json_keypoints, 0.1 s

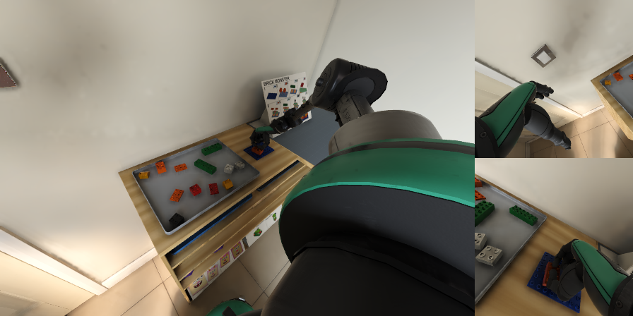R 472 -608 35, 1 25 -97, 100 -2 0, 0, tips 17 35 107, 19 55 108, 6 44 74, -10 40 66, -21 39 60. L 494 72 410, 0 1 -100, -100 0 0, 96, tips 15 12 123, 21 -106 124, 4 -106 125, -13 -107 122, -28 -104 102. Base. Head -45 37. Camera 108 -62 522, 50 -57 -66, -71 -70 8
{"right": {"points": [470.4, -637.7, 151.2, 461.6, -608.0, 34.8, 481.6, -608.5, 34.9], "thumb": [17.3, 35.3, 106.6], "index": [18.8, 55.2, 108.3], "middle": [6.1, 43.7, 74.3], "ring": [-10.0, 40.1, 65.9], "little": [-21.2, 38.6, 60.0]}, "left": {"points": [494.1, 71.0, 529.8, 436.2, 71.8, 409.8, 552.2, 71.9, 409.9], "thumb": [15.1, 12.0, 123.1], "index": [21.1, -105.7, 124.2], "middle": [4.0, -106.2, 125.3], "ring": [-12.5, -106.9, 121.5], "little": [-28.1, -104.4, 102.2]}, "base": [0.0, 0.0, 0.000], "head": [-0.789, 0.642]}

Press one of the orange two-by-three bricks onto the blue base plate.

{"right": {"points": [471.0, -633.2, 166.0, 452.7, -608.8, 48.4, 490.5, -608.3, 48.7], "thumb": [16.8, 22.9, 106.2], "index": [16.8, 72.0, 107.2], "middle": [6.0, 43.3, 73.9], "ring": [-10.1, 40.1, 66.0], "little": [-20.9, 38.7, 60.0]}, "left": {"points": [494.0, 71.2, 530.0, 436.1, 72.0, 409.9, 552.1, 72.0, 410.0]}, "base": [0.1, 0.0, 0.000]}
